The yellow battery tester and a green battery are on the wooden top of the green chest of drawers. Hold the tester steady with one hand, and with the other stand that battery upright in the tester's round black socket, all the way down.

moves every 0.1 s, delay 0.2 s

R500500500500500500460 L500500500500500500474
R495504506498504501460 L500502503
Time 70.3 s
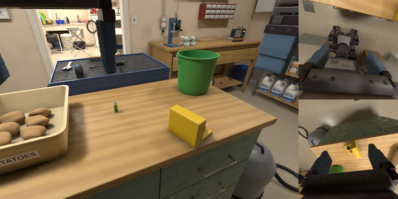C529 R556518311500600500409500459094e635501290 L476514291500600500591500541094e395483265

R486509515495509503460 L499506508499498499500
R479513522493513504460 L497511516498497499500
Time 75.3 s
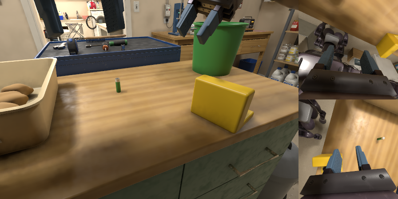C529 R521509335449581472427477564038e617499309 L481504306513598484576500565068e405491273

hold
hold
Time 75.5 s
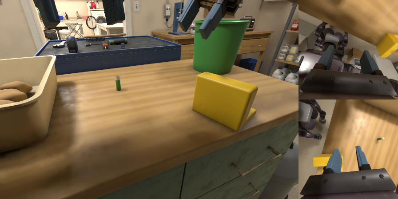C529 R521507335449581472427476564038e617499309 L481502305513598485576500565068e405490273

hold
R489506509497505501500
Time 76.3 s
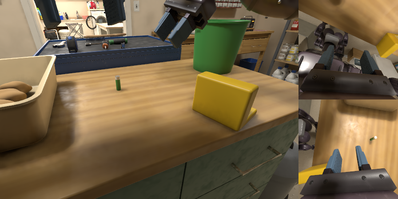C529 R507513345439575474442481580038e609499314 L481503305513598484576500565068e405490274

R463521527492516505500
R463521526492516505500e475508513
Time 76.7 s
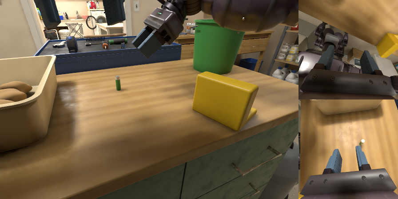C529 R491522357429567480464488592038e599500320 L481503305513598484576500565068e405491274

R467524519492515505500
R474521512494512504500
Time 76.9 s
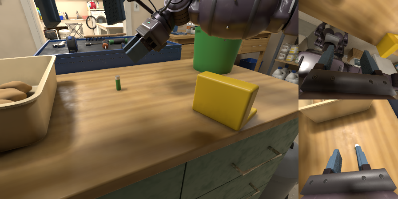C529 R483526362425564484474493596038e593502322 L481502305513598484576500565068e405490273

R482517507496508503500
R491509503498505502500
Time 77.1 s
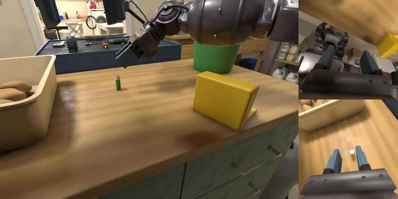C529 R477531366421560489484498599038e588503325 L481502305513598484576500565068e405490274

hold
R500500499
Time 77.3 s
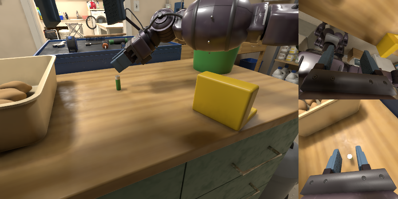C529 R473535367420559491489500599038e585504326 L481502305513598484576500565068e405490273

hold
hold
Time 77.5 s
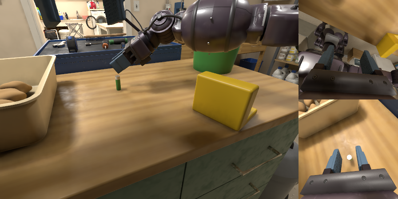C529 R473535367419558492490500600038e585504326 L481502305513598484576500565068e405490274

hold
R500508499
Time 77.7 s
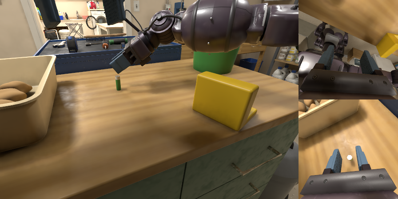C529 R473535367419558492490500600038e585504326 L481502305513598484576500565068e405490273

R500515499
R500520500500499499500
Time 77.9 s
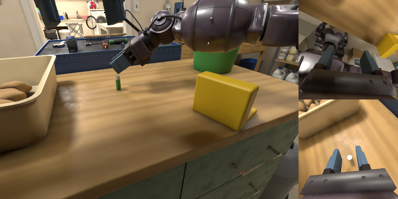C529 R473536367419558492490500600038e585505326 L481502305513598484576500565068e405491274

R500519500501499499462
R500516499
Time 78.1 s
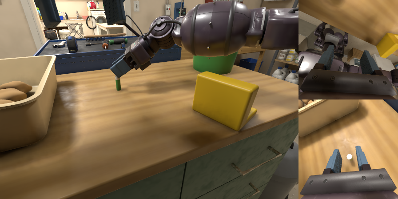C529 R473539366419559492490500600038e585505326 L481502305513598484576500565068e405490273

R501512500
hold
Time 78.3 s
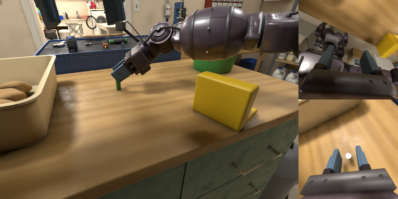C529 R473543366420559492490500599038e584507326 L481502305513598484576500565068e405491274

R500502500
hold
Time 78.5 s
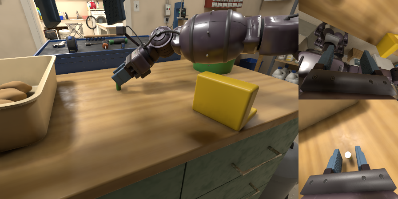C529 R473545366420559492490500599028e585508326 L481502305513598484576500565068e405490274

hold
hold
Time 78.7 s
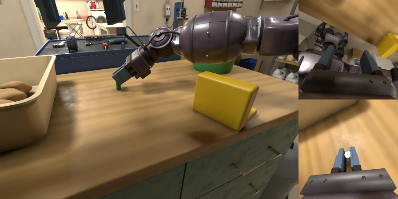C529 R473545366420559492490500599013e585508327 L481502305513598484576500565068e405490274

hold
R504484500
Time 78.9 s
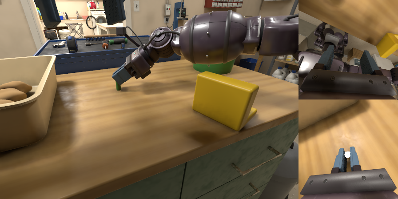C529 R473545366420559492490500599013e585508327 L481502305513598484576500565068e405490274

R511469499e512493495
R526465497e524492491
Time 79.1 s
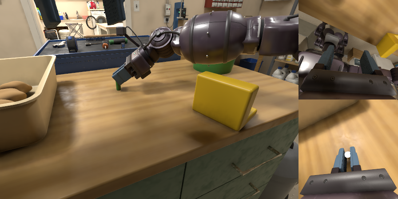C529 R473545366420559492490500599013e585508327 L481503305513598484576500565068e405490273

R541474496
R551485496
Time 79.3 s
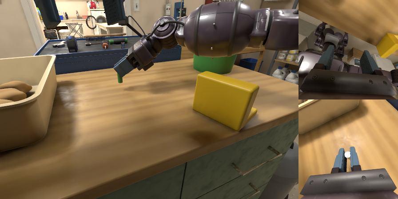C529 R477537366420559492490499599013e587506326 L481502305513598484576500565068e405491274

R550494496
R532498497 Le500493497
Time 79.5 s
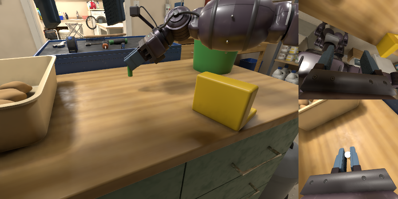C529 R486532365420559492490499599013e594504323 L481503305513598484576500565068e405491273

R511500499 Le498488493
L499500500e497486491
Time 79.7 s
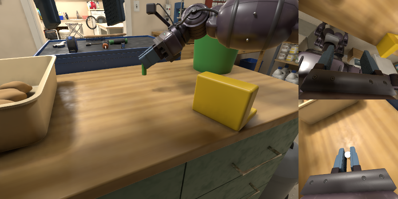C529 R497531365420559492490500600013e603504319 L481503305513598484576500565068e405491274

R508500499 L504501502e501487494
R530499497 L513503508e511493503
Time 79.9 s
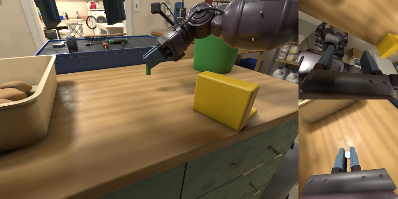C529 R498531364420559492490500599012e606505318 L481502305513598484576500565068e405488272

R549500496 L523505517e522499512
R556501496 L531508523e531501517
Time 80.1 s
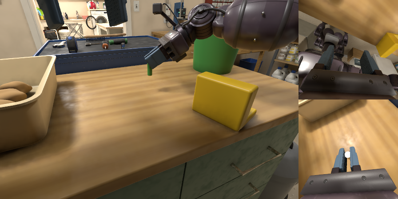C528 R501531364420559492490500599012e607505318 L482503306513598484576500565068e405485271

R556500495 L535509525e537501518
R555500494500499500500 L537509525
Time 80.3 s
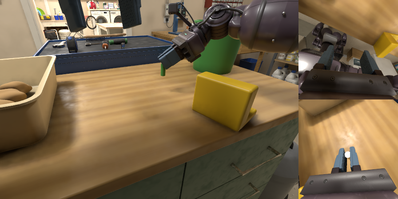C529 R512531363420559492490500599012e614506313 L488504310513598484576500565068e409485273

R552500492500495500500 L537510525
R545500488500488500500 L537512525
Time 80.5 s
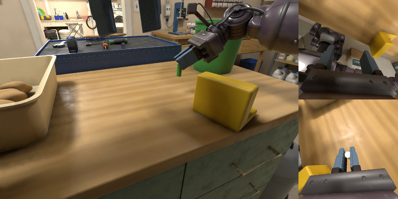C529 R524531362420559492490499599012e622507308 L495506316513598484576500565068e417485277

R538500484499483500500 L536513525
R534500479499480500500 L536513525
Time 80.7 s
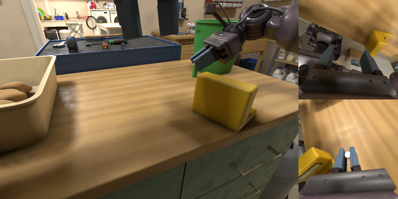C529 R535532360420559488485499599012e628508302 L503509321513598484576501565068e426486281

R531500473500480500500 L536514524
R526500469500480499500 L536516523
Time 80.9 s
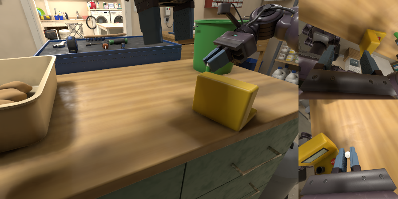C529 R545532355423558474468500595012e633509298 L513512328513598484576501565068e440489285

R521500465499480499500 L535519522
R516501463499480500500 L531521519
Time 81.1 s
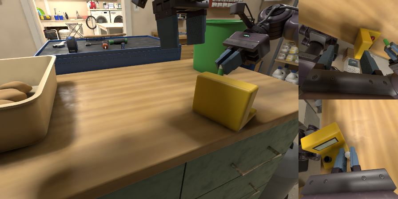C529 R550532350426559466458500591012e634509296 L519515332513598484576501565068e445490286

R511502463500483500500 L525522514
R503503468500490500500e507499489 L516520507
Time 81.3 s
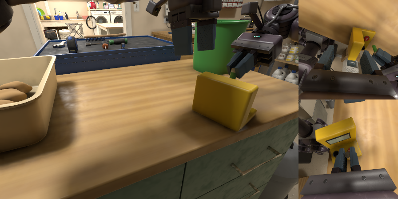C529 R554532343432559456446500584012e636510294 L526519336513598484576501565068e455492287

R498503477500496500500 L508515503
R498502489 L502507501
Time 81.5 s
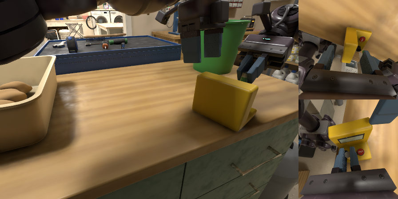C529 R556532335437559449437500577012e638511291 L531524339513598484576501565068e463495287

hold
hold
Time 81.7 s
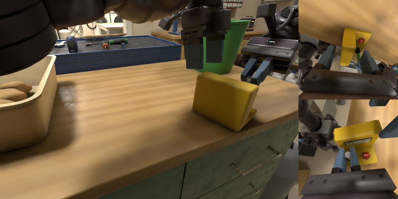C529 R555533331438559448435500576012e640510289 L532526339513598484576500565068e465497287

hold
L500500500
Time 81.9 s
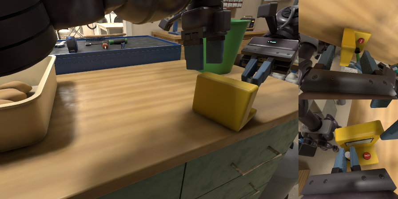C529 R555533330438558448435500576012e640511289 L532526339513598484576500565068e465497287

hold
L500501500
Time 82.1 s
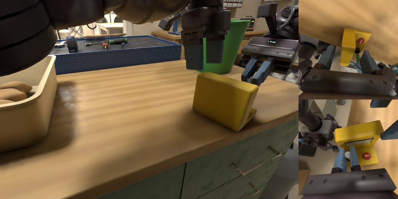C529 R555533331438559448435500576012e640510289 L532526339513598484576500565068e465497287

hold
hold
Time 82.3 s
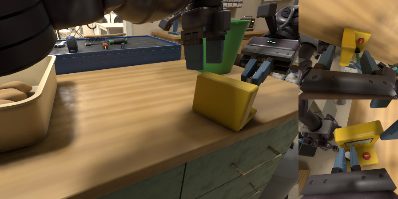C529 R555533331438559448435500576012e640510289 L532526339513598484576500565068e465497287

hold
L501508500
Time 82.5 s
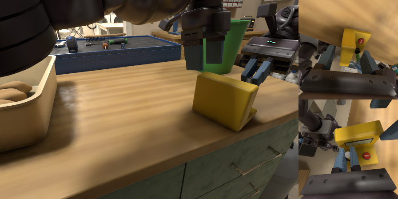C529 R555533331438559448435500576012e640510289 L532527339513598484576500565068e464498287

L502517499e496505502
L502523497499500499500e492507503
